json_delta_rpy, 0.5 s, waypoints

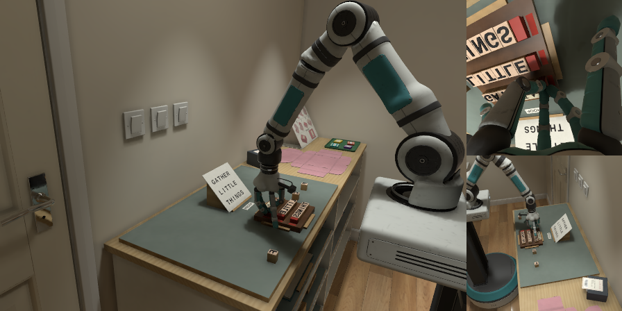R 486 -137 61, 1 -11 -99, 96 29 -3, 4, tips 0 -8 144, 108 -35 134, 7 8 147, -6 9 145, -108 -35 134. Base. Camera 131 809 566, 45 -84 -30, -88 -47 3

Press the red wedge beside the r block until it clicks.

{"arm": {"position": {"x": -1.4, "y": 0.5, "z": 5.4}, "rotation": {"roll": 0.2, "pitch": 0.5, "yaw": -0.1}, "grip": 0.02, "thumb": {"thumb_x": 0.0, "thumb_y": -0.9, "thumb_z": 1.3}, "index": {"index_x": 1.2, "index_y": -0.5, "index_z": -0.6}, "middle": {"middle_x": -2.6, "middle_y": -1.0, "middle_z": -1.2}, "ring": {"ring_x": 0.3, "ring_y": 0.3, "ring_z": 1.7}, "little": {"little_x": -1.3, "little_y": -0.6, "little_z": -1.3}}, "base": {"forward": 0.1, "left": -0.1, "turn_left": 0.0}}
